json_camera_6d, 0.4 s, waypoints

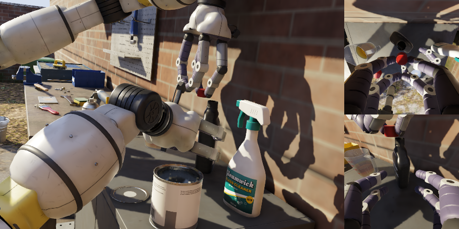R 67 77 985, 42 28 86, 85 19 -48, 92, tips 29 -59 234, 29 59 234, -29 59 234, -29 -59 234. L 72 -82 1017, -17 97 18, 40 23 -89, 32, tips 29 29 234, 29 -29 234, -29 -10 228, -29 10 228. Camera 390, 10 -97 -21
{"right": {"position": [0.067, 0.077, 0.985], "rotation": [0.301, -0.941, 0.156, 0.854, 0.193, -0.483], "gripper": 0.092, "thumb": [0.029, -0.059, 0.234], "index": [0.029, 0.059, 0.234], "middle": [-0.029, 0.059, 0.234], "ring": [-0.029, -0.059, 0.234]}, "left": {"position": [0.072, -0.082, 1.017], "rotation": [0.900, 0.082, 0.429, 0.401, 0.233, -0.886], "gripper": 0.032, "thumb": [0.029, 0.029, 0.234], "index": [0.029, -0.029, 0.234], "middle": [-0.029, -0.010, 0.228], "ring": [-0.029, 0.010, 0.228]}}

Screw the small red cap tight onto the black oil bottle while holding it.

{"right": {"position": [0.099, 0.098, 1.049], "rotation": [0.302, -0.941, 0.154, 0.850, 0.192, -0.490], "gripper": 0.069, "thumb": [0.029, -0.045, 0.234], "index": [0.029, 0.045, 0.234], "middle": [-0.029, 0.045, 0.234], "ring": [-0.029, -0.045, 0.234]}, "left": {"position": [0.072, -0.082, 1.017], "rotation": [0.899, 0.088, 0.429, 0.400, 0.231, -0.887], "gripper": 0.018, "thumb": [0.029, 0.002, 0.223], "index": [0.029, 0.008, 0.219], "middle": [-0.029, 0.007, 0.220], "ring": [-0.029, -0.007, 0.220]}}
